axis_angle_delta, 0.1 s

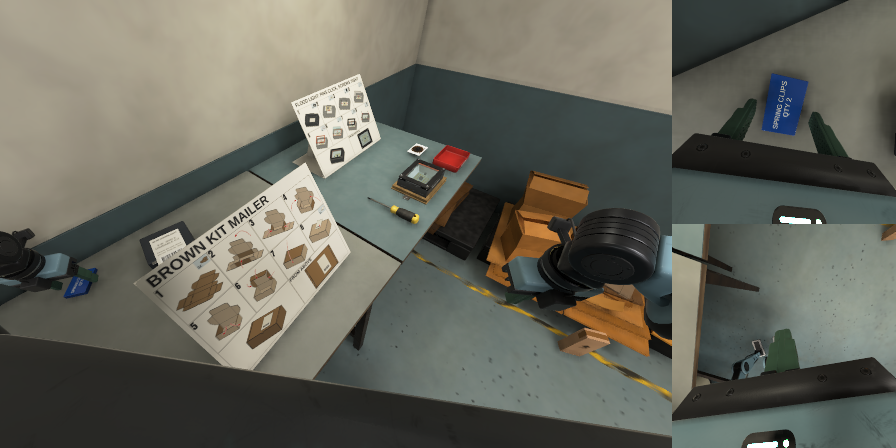R 394 -298 973, 18 0 -98, 0 -100 0, 0. L 373 749 826, 24 10 -96, 40 -92 0, 74. Base. Head 8 47. Camera 125 11 1418, 68 9 -73, 13 -99 0

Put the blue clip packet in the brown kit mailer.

right position: -0.1 -0.1 0.0
left position: 0.0 0.0 -0.9; rotation: 0.99 0.13 0.00 0.5; gripper: 3.8
base: 0.0 0.0 0.0
